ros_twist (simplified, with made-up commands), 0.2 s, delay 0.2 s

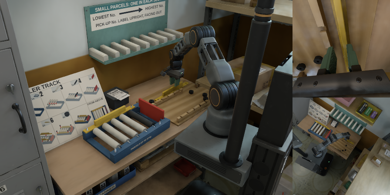R 508 -305 76, 0 0 -100, 100 -7 0, 26. Base. Camera -284 970 852, 54 -67 -51, -78 -63 1

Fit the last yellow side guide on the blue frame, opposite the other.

twist: {linear: {x: 0.006, y: 0.002, z: -0.067}, angular: {x: 0.03, y: -0.02, z: 0.00}}
gripper: {position: 0.000}
cmd_vel: {linear: {x: 0.000, y: 0.000}, angular: {z: 0.00}}
